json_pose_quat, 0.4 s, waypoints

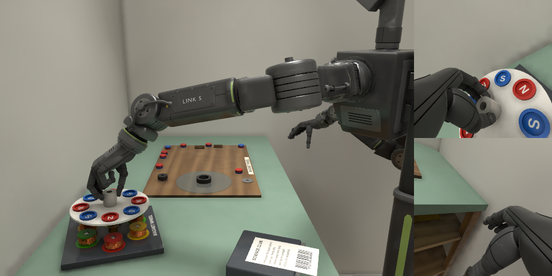R 430 -146 13, 20 29 -93, 98 -5 20, 81, tips 13 -10 103, 18 89 104, 3 90 105, -11 90 102, -24 88 86. L 265 768 108, 1 1 -100, -37 -93 -1, 21, tips 12 -24 104, 20 -56 105, 5 -57 105, -8 -36 47, -18 -35 43. Base. Camera -411 1044 430, 75 -61 -27, -63 -77 -1
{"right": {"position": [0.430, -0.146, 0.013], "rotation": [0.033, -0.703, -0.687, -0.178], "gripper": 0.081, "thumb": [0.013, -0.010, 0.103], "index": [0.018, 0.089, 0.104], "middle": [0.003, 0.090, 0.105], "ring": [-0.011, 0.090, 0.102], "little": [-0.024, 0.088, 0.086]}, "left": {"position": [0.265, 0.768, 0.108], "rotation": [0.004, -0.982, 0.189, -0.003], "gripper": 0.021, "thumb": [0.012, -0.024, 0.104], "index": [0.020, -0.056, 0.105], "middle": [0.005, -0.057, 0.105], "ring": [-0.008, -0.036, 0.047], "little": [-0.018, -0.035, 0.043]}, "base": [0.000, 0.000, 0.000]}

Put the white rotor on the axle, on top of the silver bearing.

{"left": {"position": [0.264, 0.768, 0.104], "gripper": 0.006, "thumb": [0.016, -0.051, 0.093], "index": [0.018, -0.042, 0.100], "middle": [0.004, -0.043, 0.099], "ring": [-0.008, -0.035, 0.047]}}
